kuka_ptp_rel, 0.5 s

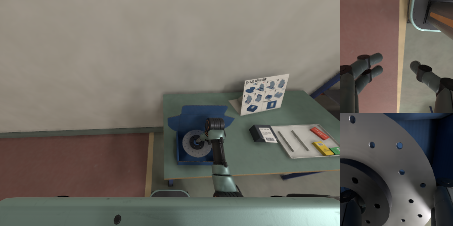R joints 2 -4 104 -5 -106 89, 424 -216 895, 0 -1 -100, 0 -100 1, 0, tips 0 -6 127, 12 5 128, -12 5 128. L joints -64 8 91 7 -40 90, -144 287 701, -24 0 -97, 0 -100 0, 44, tips 0 31 145, 12 -30 147, -12 -30 147. Torso joints 840. Base. Head 0 52. Camera 128 4 1595, 62 0 -78, 0 -100 0

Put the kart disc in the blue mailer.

R: PTP_REL {A1 -0.78, A2 0.18, A3 -12.20, A4 0.14, A5 12.97, A6 0.33}
R: SET_thumb({thumb_x 0.0, thumb_y -1.5, thumb_z 2.9})
R: SET_index({index_x 0.0, index_y -2.1, index_z -2.4})
R: SET_middle({middle_x 0.0, middle_y -1.8, middle_z -1.7})
L: PTP_REL {A1 0.09, A2 0.19, A3 -0.17, A4 0.36, A5 0.08, A6 -0.16}
L: GRIP(44.5)
